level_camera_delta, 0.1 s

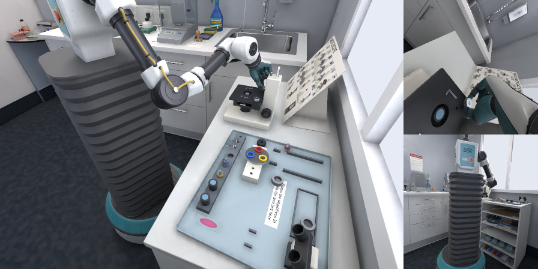R 247 427 814, 38 91 -17, 40 0 92, 6, tips 14 31 124, 16 62 125, 7 43 71, -10 40 63, -21 40 57. Base. Camera 1382, -2 65 76, 100 3 0

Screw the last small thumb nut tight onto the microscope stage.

R502499500499546500494t503518494i502484494m500500497r500500498l501501498 B500500500
